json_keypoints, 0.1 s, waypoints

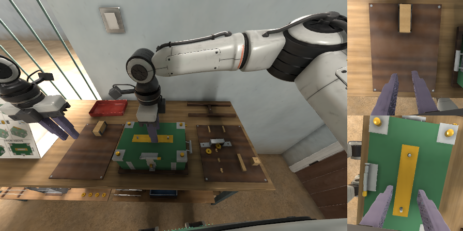R 420 35 948, 0 0 -100, 99 -12 0, 50. L 438 357 952, -1 0 -100, 5 -100 0, 28. Base. Head -6 46. Camera 150 -7 1317, 69 -7 -72, -10 -99 0
{"right": {"points": [419.8, 34.8, 1068.1, 385.1, 39.6, 948.1, 454.7, 31.1, 948.2]}, "left": {"points": [438.9, 356.6, 1071.9, 439.3, 332.6, 951.9, 437.1, 380.5, 951.9]}, "base": [0.0, 0.0, 0.000], "head": [-0.101, 0.799]}

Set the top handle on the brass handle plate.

{"right": {"points": [421.8, -94.6, 1070.6, 392.9, -89.9, 950.7, 450.5, -97.0, 950.6]}, "left": {"points": [437.5, 356.2, 1072.0, 439.4, 332.2, 952.0, 437.2, 380.0, 952.0]}, "base": [-0.3, 0.0, 0.000], "head": [-0.098, 0.799]}
